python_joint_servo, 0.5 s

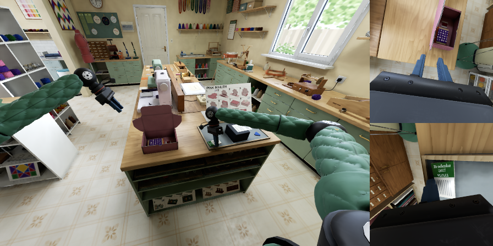R joints 68 58 -80 104 93 -106 -51, 649 -364 26, -47 -7 -88, 87 13 -47, 0. L joints 78 46 -67 92 105 -85 -47, 842 191 262, -6 -50 -87, -100 5 3, 30. Torso joints 686. Base. Head -14 36. Camera 148 -22 620, 78 -20 -60, -24 -97 0
right.servo_j([1.180, 1.009, -1.404, 1.815, 1.630, -1.843, -0.892])
right.gripper.move(0.000)
left.servo_j([1.365, 0.794, -1.168, 1.608, 1.835, -1.491, -0.814])
left.gripper.move(0.030)
torso.move(0.686)
base.move(0.000, 0.000, 0.000)
head.move(-0.245, 0.630)

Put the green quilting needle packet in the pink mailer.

right.servo_j([1.203, 1.016, -1.395, 1.831, 1.615, -1.832, -0.887])
left.servo_j([1.365, 0.795, -1.168, 1.610, 1.835, -1.491, -0.813])
head.move(-0.246, 0.627)
